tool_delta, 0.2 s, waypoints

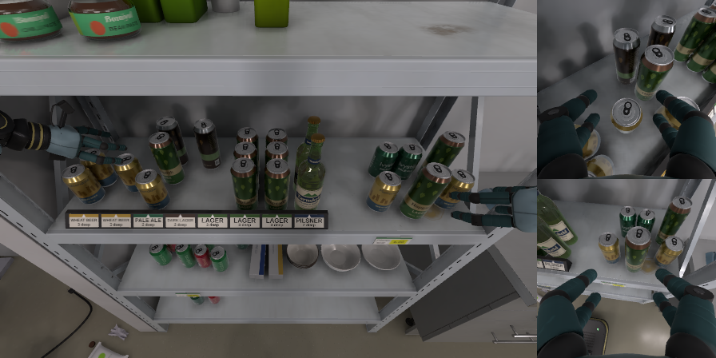R 403 348 282, -9 71 70, 99 0 14, 75, tips 19 -46 131, 19 46 131, -19 46 131, -19 -45 131. L -426 390 509, 50 64 59, 76 0 -65, 76, tips 19 46 131, 19 -46 131, -19 -46 131, -19 46 131. Base. Head 0 45. Camera 556, 0 71 71, 100 0 0

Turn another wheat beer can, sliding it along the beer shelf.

R500500500i500499500m500500500r500500500 L464500539501491500500t500500500i500500500m500499500r500500500 B500500500 E500500
